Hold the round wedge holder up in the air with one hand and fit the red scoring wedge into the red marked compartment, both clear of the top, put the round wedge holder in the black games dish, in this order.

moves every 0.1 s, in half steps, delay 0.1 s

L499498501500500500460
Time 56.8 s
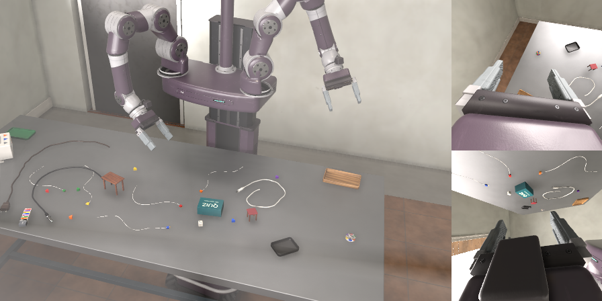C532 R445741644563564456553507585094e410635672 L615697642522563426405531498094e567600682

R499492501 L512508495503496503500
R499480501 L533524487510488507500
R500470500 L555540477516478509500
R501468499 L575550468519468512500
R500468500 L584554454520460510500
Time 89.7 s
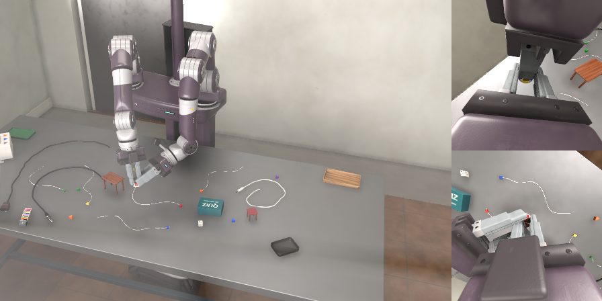C532 R425759603514595471409501459016e409659672 L425760605424542451462532587033e474669654

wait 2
R493486505
R482472505
R462462501499500499500
R443460497498500496500
R428458505494498492500
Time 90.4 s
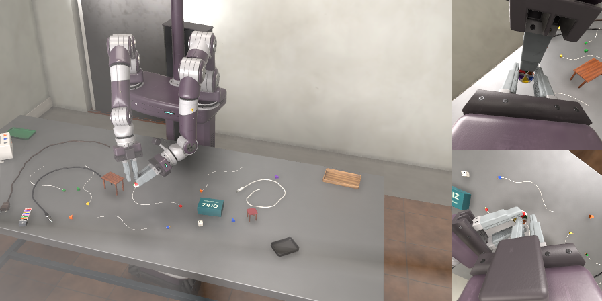C532 R421754604514595471409501459016e406656674 L425760605423541451462532587033e474669654

R420458517489496488500
R421460525486496485500
R428466529486496482500 L501498501500498500500
R443472524489496485500 L519498490500486503500
R458480516491496489500 L540498477500472506500
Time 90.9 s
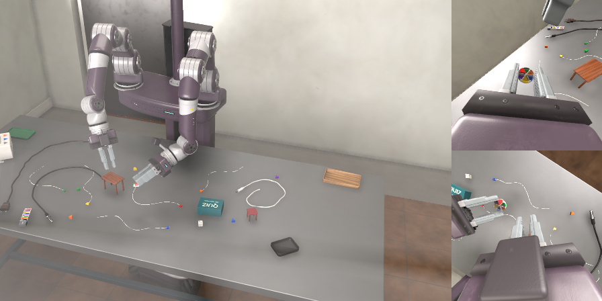C532 R401744608526589462411508456016e392648682 L425760605424541450461532586033e475669654

R478488510 L559498461503458508500
L574498451503448511500e505504494
L582498447503442511500e501504493
L588500447502438510500e499506499
L589500449502438510500e494508500
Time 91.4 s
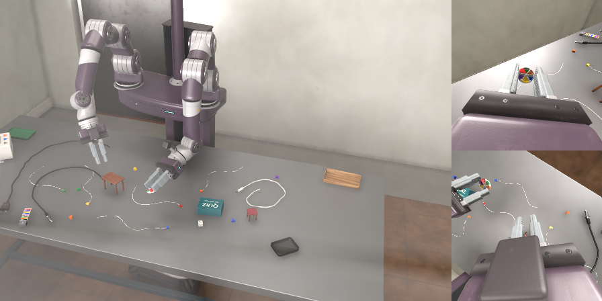C532 R395741610531586459412510454016e387646684 L441760595444538426430526566033e477670653

L589498451502438513500e491506495
L589498451503438511500
L591500453503438511500
L591500456503438511500e490508496
Re500500497 L590498457503436511500
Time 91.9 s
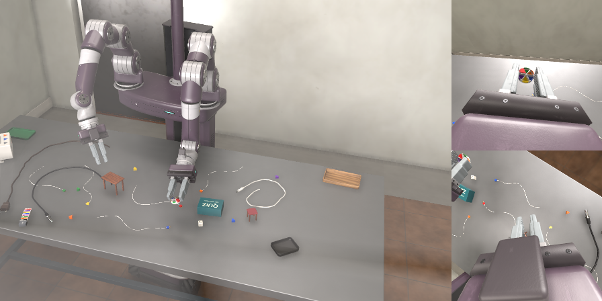C532 R395742610531586459412510454016e387646684 L468761580492537407402514514033e476672652

R500498503 L588498458503436511500
L589498461503438511500
L590502463503438511500
L590500463503438511500
L594504461503438511500
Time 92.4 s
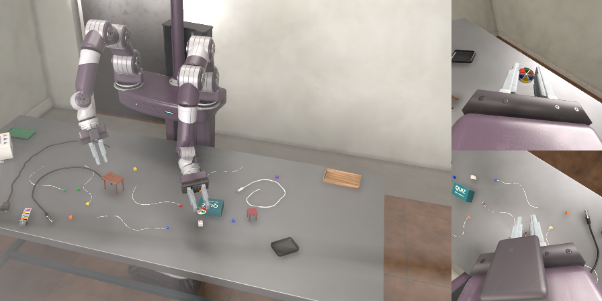C532 R395742609531586459412510454016e387646684 L490762570534541415407505465033e475674646

L593512460503442511500
L587530460503458508500
L579544463500474506500
L561544471499488501500
L540536479
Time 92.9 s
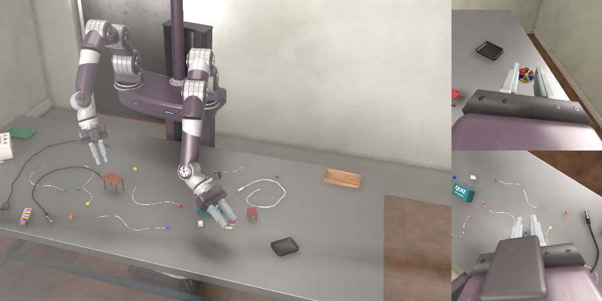C532 R395742609531586459412510454016e387646684 L513769558563547439430500428033e479684635

L519518490
hold
hold
hold
hold
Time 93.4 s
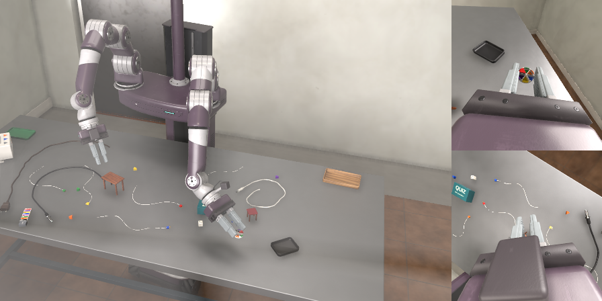C532 R395742610531586460412510454016e387646684 L519774556564547439431500427033e483690632

hold
L499496501
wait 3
L520500505
L547504507
L570508509
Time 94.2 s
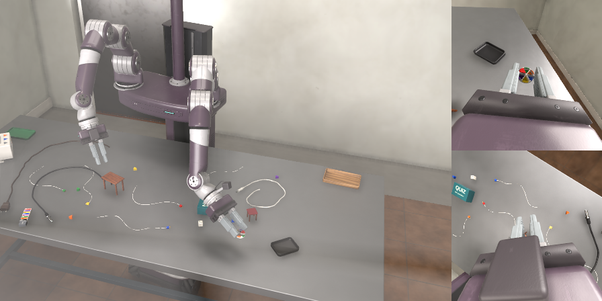C532 R395742609531586460412510454016e387646684 L522774556564547439431500427033e483690632

L584510511500502500500
L594510515
L599512516
L599514516500502500500
L593514513
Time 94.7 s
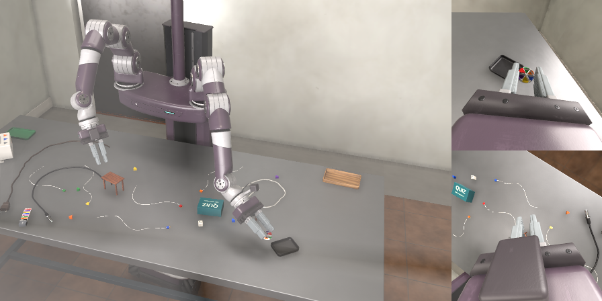C532 R395742609531586460412510454016e387646684 L548779558563547438430500428033e501695635

L578520511
L560526508
L534530504
L511528502
L500516500
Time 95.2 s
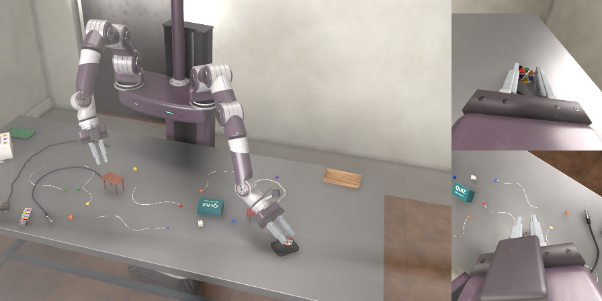C532 R395742609531586460412510454016e387646684 L562786560563547438430500429033e509705637

hold
hold
hold
L500498503
L499502501
L496504499
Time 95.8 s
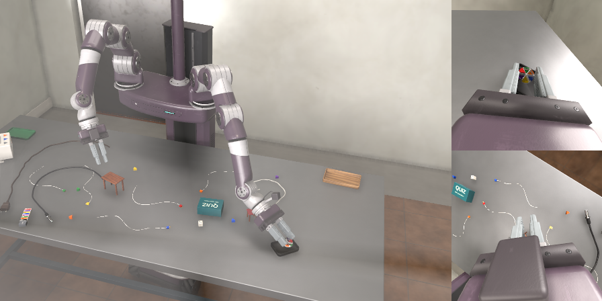C532 R395742609531586460412510454016e387646684 L562787559563547438430500429033e509706637

L494504500
L497506503
L499506504
L500504503
L499504501
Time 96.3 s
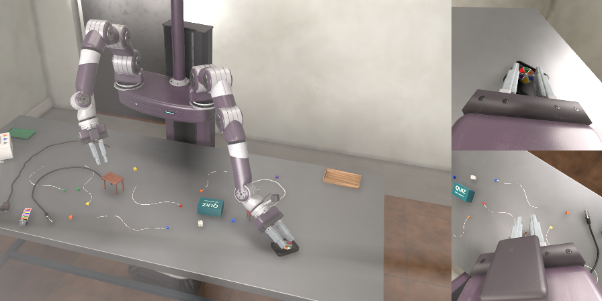C532 R395742609531586460412510454016e387646684 L561790559563547438430500429033e509708637

L499504501
L499502501
L500502503
L500502503
L500502503
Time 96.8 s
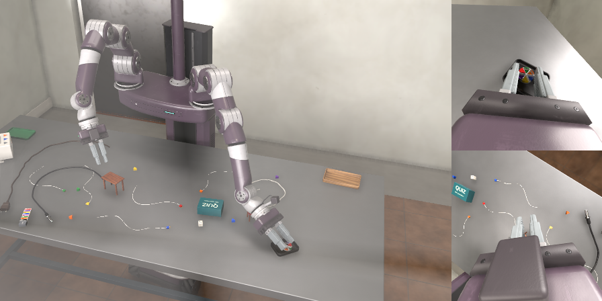C532 R395742609531586460412510454016e387646684 L561791559563547438430500429033e509710636

L497504503
L497506503
L500498503
hold
hold
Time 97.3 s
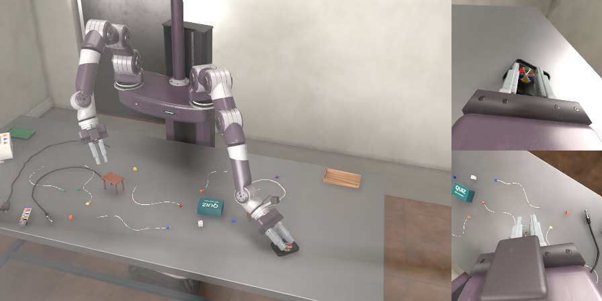C532 R395742610531586460412510454016e387646684 L561791559563547438430500429033e509710636

L497498503
hold
hold
L499498504500500500510
L499498504500500500505
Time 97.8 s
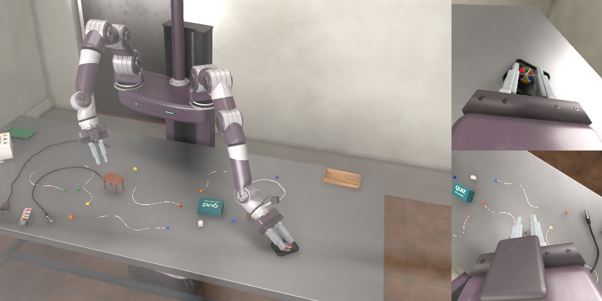C532 R395742610531586460412510454016e387646684 L561791559563547438430500429033e509710636

hold
hold
hold
hold
L499472501
L495444506
